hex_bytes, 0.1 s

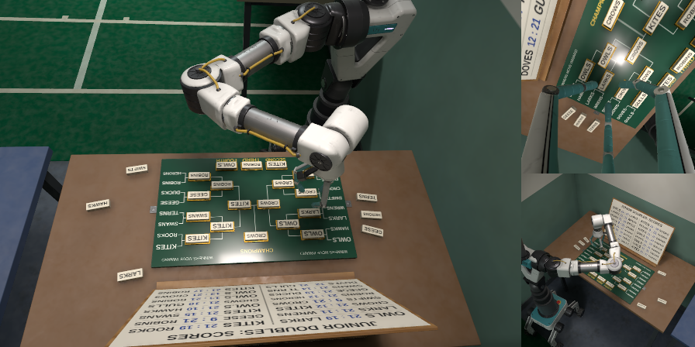R 208 798 397, 0 100 -2, -5 2 100, 48, tips 0 -30 199, 26 16 200, -27 16 199. Base. Camera 1743, 7 87 50, 100 -8 0

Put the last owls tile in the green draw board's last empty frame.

82C8AF7FC800800800B96800800800800800800800800800800800800
